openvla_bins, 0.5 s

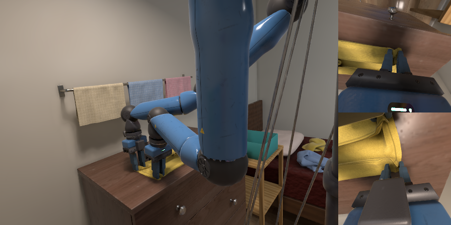R -127 226 803, 14 98 12, -70 19 -69, 26. L -40 232 722, -2 96 28, -70 19 -69, 16. Base. Camera 558, -10 -98 -18

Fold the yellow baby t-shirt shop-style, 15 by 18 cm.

131 127 131 128 128 127 18 131 127 131 128 128 129 18 128 128 128
